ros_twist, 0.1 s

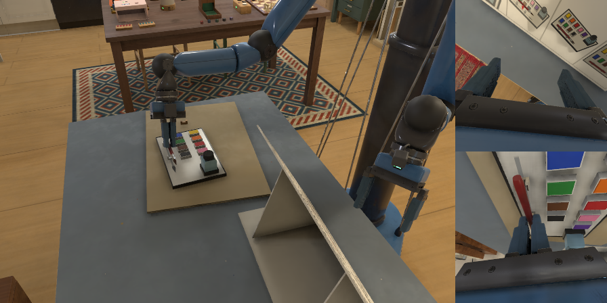R 685 -192 878, 25 46 -85, -96 20 -18, 9. L 435 352 929, 47 18 -87, 17 -98 -11, 94. Base. Camera 981 619 1505, -41 -67 -62, -85 53 -1

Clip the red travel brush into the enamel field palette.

right_twist: {linear: {x: 0.012, y: -0.017, z: -0.040}, angular: {x: 0.00, y: 0.00, z: 0.00}}
right_gripper: {position: 0.001}
left_twist: {linear: {x: 0.000, y: 0.000, z: 0.000}, angular: {x: 0.00, y: 0.00, z: 0.00}}
left_gripper: {position: 0.094}
cmd_vel: {linear: {x: 0.000, y: 0.000}, angular: {z: 0.00}}
